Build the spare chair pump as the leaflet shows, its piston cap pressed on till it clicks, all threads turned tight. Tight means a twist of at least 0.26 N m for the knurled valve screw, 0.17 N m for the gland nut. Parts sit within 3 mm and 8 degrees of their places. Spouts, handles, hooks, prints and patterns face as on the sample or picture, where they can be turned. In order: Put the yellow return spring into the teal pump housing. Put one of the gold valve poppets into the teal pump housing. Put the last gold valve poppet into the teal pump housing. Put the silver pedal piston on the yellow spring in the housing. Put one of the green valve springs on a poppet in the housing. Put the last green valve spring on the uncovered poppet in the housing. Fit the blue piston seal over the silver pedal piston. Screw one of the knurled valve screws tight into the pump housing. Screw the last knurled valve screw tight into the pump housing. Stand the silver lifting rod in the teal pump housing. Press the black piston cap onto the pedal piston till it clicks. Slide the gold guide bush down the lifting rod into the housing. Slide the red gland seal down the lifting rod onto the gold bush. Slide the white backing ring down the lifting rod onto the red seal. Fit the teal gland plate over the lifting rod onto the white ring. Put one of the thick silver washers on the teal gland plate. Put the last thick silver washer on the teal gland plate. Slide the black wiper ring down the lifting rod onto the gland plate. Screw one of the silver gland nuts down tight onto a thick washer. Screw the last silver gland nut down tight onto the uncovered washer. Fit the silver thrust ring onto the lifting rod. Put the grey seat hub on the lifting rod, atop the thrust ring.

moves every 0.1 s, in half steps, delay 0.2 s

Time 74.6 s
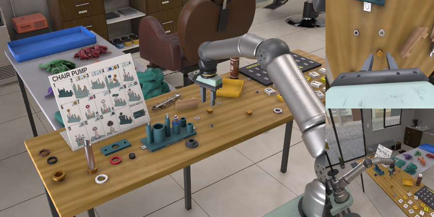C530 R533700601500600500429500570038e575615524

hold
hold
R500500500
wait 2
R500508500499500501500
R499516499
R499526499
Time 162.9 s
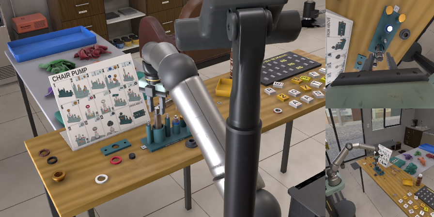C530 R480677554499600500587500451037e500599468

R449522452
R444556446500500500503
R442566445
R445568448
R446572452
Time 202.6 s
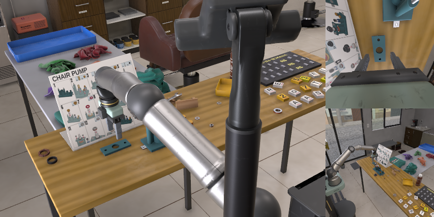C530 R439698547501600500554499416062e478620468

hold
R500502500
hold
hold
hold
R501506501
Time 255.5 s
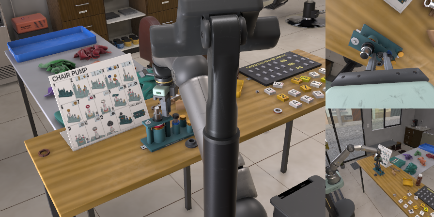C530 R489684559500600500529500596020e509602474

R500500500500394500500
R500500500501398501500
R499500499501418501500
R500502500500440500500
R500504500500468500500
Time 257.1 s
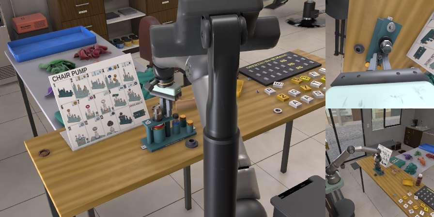C530 R489685559500600500417500556013e518602476

R500500500500590500500
R500500500500604500500
R500500500500608500500
R501500499500608500500
R501500499500608500500
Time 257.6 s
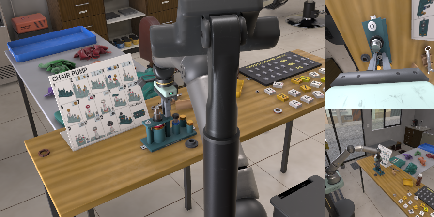C530 R489685559500600500471500596013e513601475

R501500499500608500500e469504492
R500500497500608500500
R500500497500610500500
R500500497500610500500
R500500497500608500500
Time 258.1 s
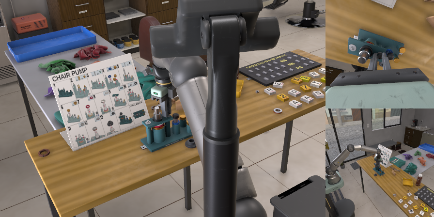C530 R489685559500600500567500574013e506602473

R500500497499608501500
R500500497499608501500
R498500496500608500500
R498500496500608500500
R497500497499608501500
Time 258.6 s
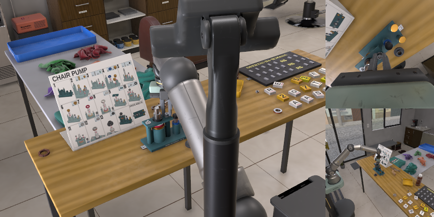C530 R489685559500600500598500479013e500604472

R497500497500608500500
R497500497500608500500
R497500497499608501500e470514496
R497500497500610500500
R497500497500610500500
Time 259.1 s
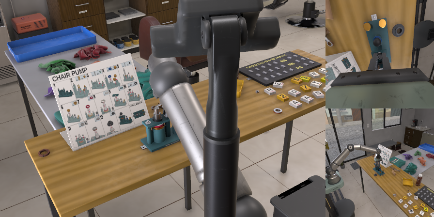C530 R489685559500600500532500405013e493606471

R496500499500608500500
R496500499500596500500
R497500500500578500500
R497500500500550500500
R497500500500520500500
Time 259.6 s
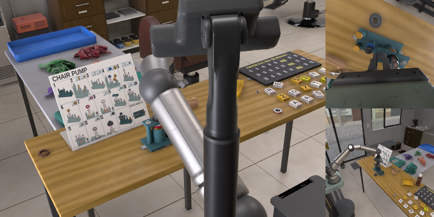C530 R489685559500600500437500422013e486610470

R497500500500504500500
hold
hold
R497500500500498500510
R497500500500498500507
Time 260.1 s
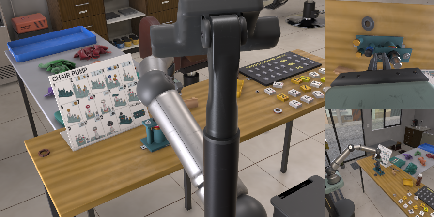C530 R489685559500600500421500439013e485611470

hold
hold
R500498500
R500492500
R500492500500488500500
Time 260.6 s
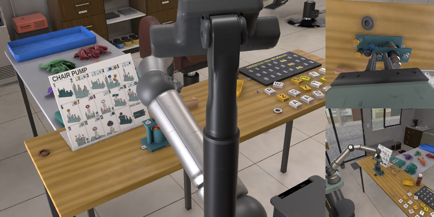C530 R489685559500600500421500438020e485611470

R500496500500468500500
R500500500500440500500
R503500500500414500500
R503500500499400501500
R500500500499396501500
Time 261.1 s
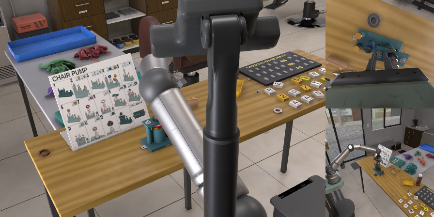C530 R489684559500600500446500416020e487609470

R500500500500396500500e517490502
R500498500500394500500
R500500500500394500500
R500500500500396500500
R500500500500396500500
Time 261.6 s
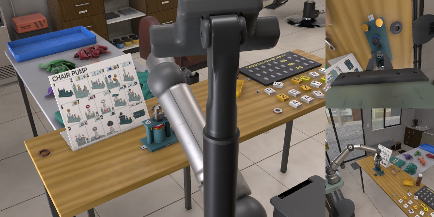C530 R489684559500600500542500409020e493606471

R500500500499394501500
R500500500499394501500
R500500500500396500500
R500500500500396500500
R500500500500394500500
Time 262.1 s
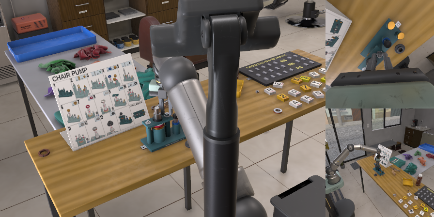C530 R489684559500600500599500487020e500603472

R500500500500394500500e518496504
R500500500500396500500
R500500500499396501500
R500500500499394501500
R500500500500394500500
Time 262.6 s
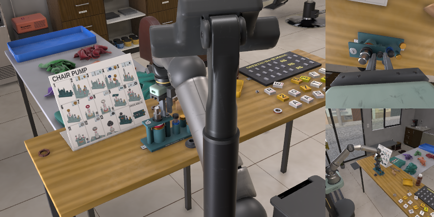C530 R489684559500600500564500576020e506602473

R500500500500394500500
R500500500500396500500
R500500500501396501500
R500500500501394501500
R500500500500394500500
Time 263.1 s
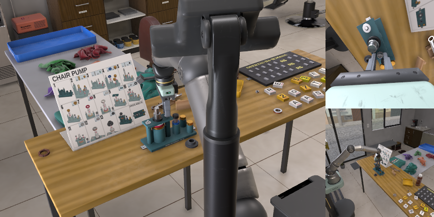C530 R489684559500600500470500595020e513601475

R500502500499408499500
R500500500500430500500
R500502500499454501500
R500508500500480500500e497502500
hold
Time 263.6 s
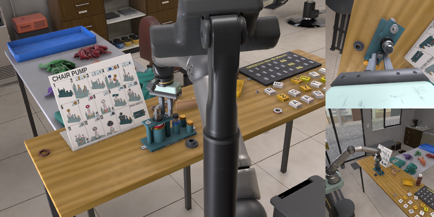C530 R489684559500600500409500542020e519602477

R499502499
hold
R500502500500500500480
hold
hold
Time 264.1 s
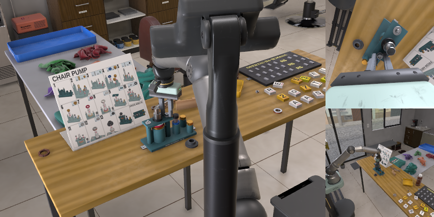C530 R489685559500600500407500537019e518602477

hold
R500500500500512500500
R500500500500534500500
R500500500500560500500
R500500500500586500500
R500500500500600500500
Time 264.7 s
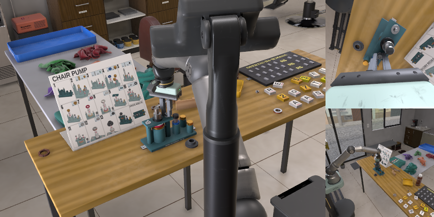C530 R489685559500600500412500548013e517602476

R500500500500604500500
R500500500500606500500
R500500500500606500500
R501500499500606500500
R501500499500606500500
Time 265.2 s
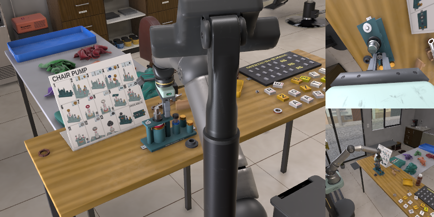C530 R489685559500600500485500599013e512602475

R500500497500604500500
R500500497500604500500
R500500497500606500500
R500500497500606500500e469506492
R500500497500606500500
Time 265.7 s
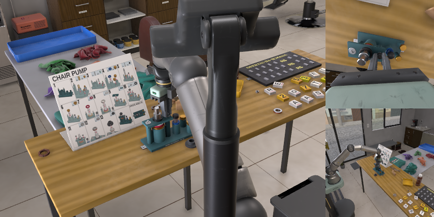C530 R489685559500600500576500566013e506602473

R500500497499604499500
R500500497499604499500
R498500496499606499500
R498500496500606500500
R497500497500604500500
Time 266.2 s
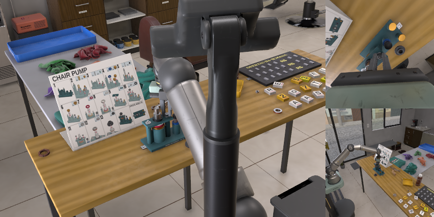C530 R489685559500600500596500471013e499604472

R497500497500604500500
R497500497500606500500
R497500497500606500500
R497500497500604500500
R497500497500604500500
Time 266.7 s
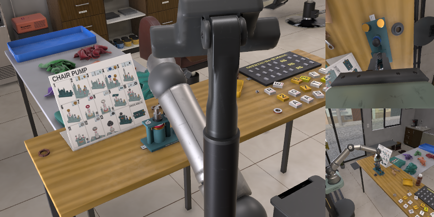C530 R489685559500600500526500403013e492606471

R496500499500604500500e472518498
R496500499500594500500
R497500500500572500500
R497500500500544500500
R497500500500518500500
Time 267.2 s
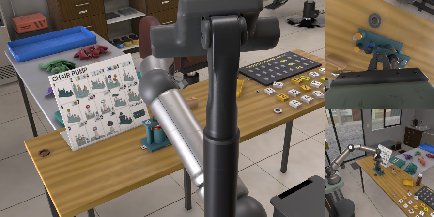C530 R489686559500600500435500424013e486610470

R497500500500504500500
hold
hold
R497500500500498500510
R497500500500498500507
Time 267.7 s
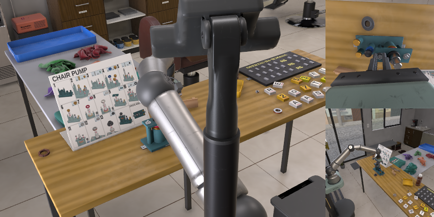C530 R489686559500600500421500439013e485611470

hold
hold
R500496500
R500490500
R503490500500486500500
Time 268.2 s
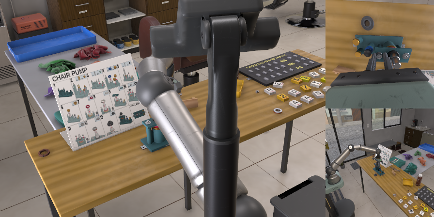C530 R489685559500600500421500439020e485611470

R503496500500464500500
R500500500499436501500
R499500499499410501500
R500500500500396500500
R500500500500392500500
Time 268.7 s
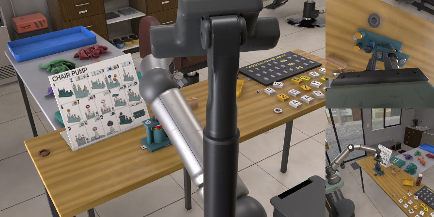C530 R489684559500600500448500414020e487610470

R500500500500392500500e518490504
R500500500500392500500
R500500500500390500500
R500500500499390501500
R500500500499392501500
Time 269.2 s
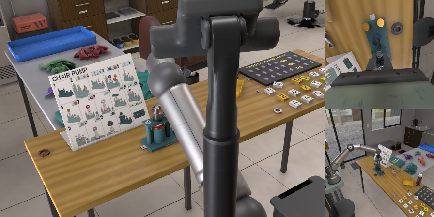C530 R489684559500600500547500412020e493606470

R500500500500392500500
R500500500500392500500
R500500500500392500500
R500500500500392500500
R500500500499392501500
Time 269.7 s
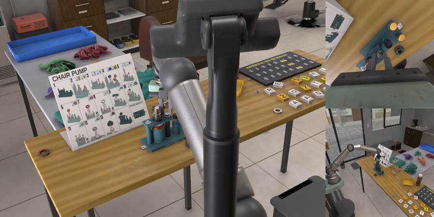C530 R489684559500600500600500496020e500603472

R500500500499392501500e517496505
R500500500500390500500
R499500499500390500500
R501500501500392500500
R500500500501404501500
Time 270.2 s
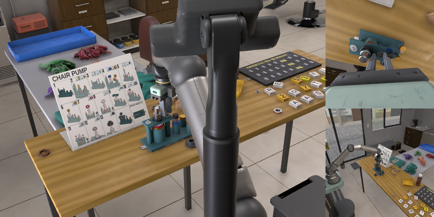C530 R489684559500600500554500584020e506602473

R500500500501424501500
R500504500500450500500
R500510500499478499500
R500510500
R500504500500500500500
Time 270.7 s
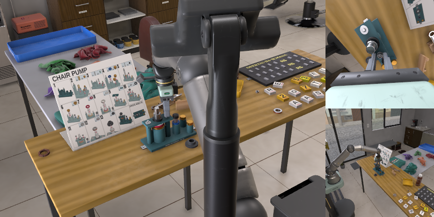C530 R489685559500600500487500599020e511601475

hold
hold
R500500500500500500480
hold
hold
hold
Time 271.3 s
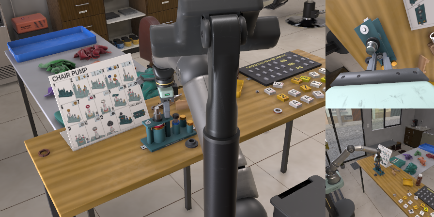C530 R489685559500600500486500599013e511602475

R501500499500514500500
R501500499500538500500
R501500499500566500500
R501500499500590500500
R501500499500604500500
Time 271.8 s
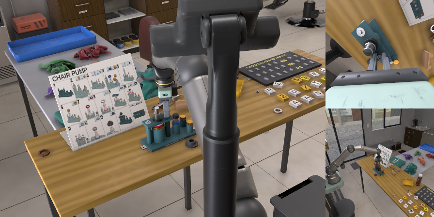C530 R489685559500600500506500600013e511602475

R500500497500610500500
R500500497500612500500
R500500497500610500500
R500500497500610500500
R500500497500610500500
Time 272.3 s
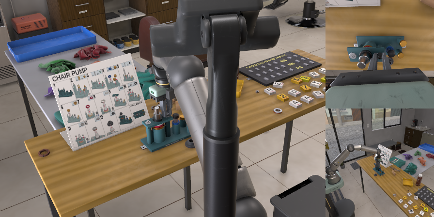C530 R489686559500600500587500550013e505602473

R500500497500610500500e469510492
R498500496500610500500
R498500496500610500500
R498500496500610500500
R497500497500610500500
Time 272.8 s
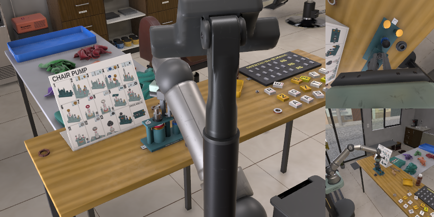C530 R489686559500600500587500451013e498604472

R497500497500610500500
R497500497500610500500
R497500497500610500500
R496500499500610500500
R496500499500610500500e469518495
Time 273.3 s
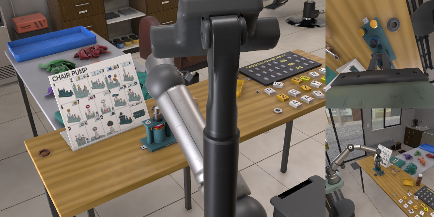C530 R490686559500600500502500400013e491607471

R496500499500598500500
R497500500500578500500
R497500500500550500500
R497500500500522500500
hold
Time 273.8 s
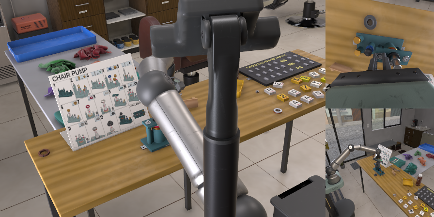C530 R489686559500600500425500434013e485611470

hold
R497500500500500500510
R497500500500500500507
hold
hold
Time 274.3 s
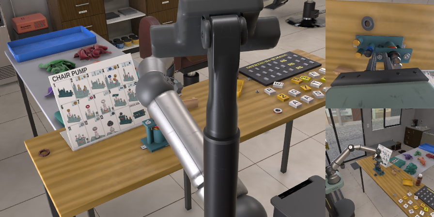C530 R489686559500600500421500439023e484611470

R500498500
R500492500
R500488500500496500500
R501490501500478500500
R501496501500454500500
